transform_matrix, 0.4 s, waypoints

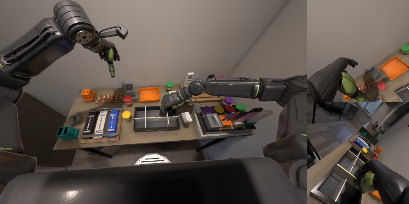R 383 -101 91, 3 5 -100, -2 100 5, 0, tips 15 40 124, 24 54 125, 7 53 126, -10 43 56, -22 42 51. L 502 147 326, 0 0 -100, -100 0 0, 96, tips 15 12 123, 23 -106 124, 6 -106 125, -10 -40 67, -21 -39 59. Base. Head -3 56. Camera 95 -5 620, 56 -3 -83, -6 -100 0
right matrix: -0.999 -0.022 0.035 0.383 -0.020 0.998 0.053 -0.101 -0.036 0.052 -0.998 0.091; gripper: 0.000; thumb: 0.015 0.040 0.124; index: 0.024 0.054 0.125; middle: 0.007 0.053 0.126; ring: -0.010 0.043 0.056; little: -0.022 0.042 0.051
left matrix: 0.000 -1.000 -0.003 0.502 -1.000 0.000 0.000 0.147 0.000 0.003 -1.000 0.326; gripper: 0.096; thumb: 0.015 0.012 0.123; index: 0.023 -0.106 0.124; middle: 0.006 -0.106 0.125; ring: -0.010 -0.040 0.067; little: -0.021 -0.039 0.059
base: 0.000 0.000 0.000
head: -0.060 0.973

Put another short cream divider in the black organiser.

right matrix: -0.999 -0.021 0.025 0.384 -0.020 0.998 0.063 -0.100 -0.027 0.062 -0.998 0.070; thumb: 0.016 0.060 0.116; index: 0.021 0.045 0.121; middle: 0.005 0.042 0.120; ring: -0.010 0.043 0.055; little: -0.021 0.041 0.051
left matrix: 0.000 -1.000 -0.002 0.502 -1.000 0.000 -0.001 0.147 0.001 0.002 -1.000 0.326
head: -0.060 0.971
